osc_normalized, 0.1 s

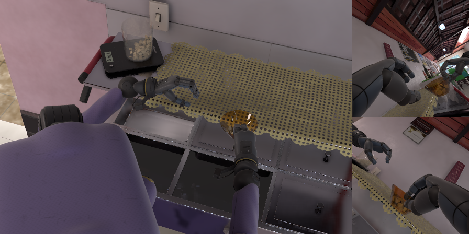R 529 234 1287, 29 71 -64, 25 59 77, 0, tips 17 36 104, 26 49 106, 7 49 106. L 428 394 1327, 73 -48 -49, -54 4 -84, 32, tips 17 -16 106, 26 -64 107, 7 -64 107. Camera 44 -616 2379, 22 65 -73, 95 -30 2

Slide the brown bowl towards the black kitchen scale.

[0.000, 0.000, 0.000, 0.000, 0.000, 0.000, 0.99, 0.000, 0.000, 0.000, 0.000, 0.000, 0.000, 0.000, 0.000, 0.000, 0.051, -0.062, -0.003, 0.085, 0.007, -0.051, 0.24, 0.000, 0.000, 0.000, 0.000, 0.000, 0.000, 0.000, 0.000, 0.000]
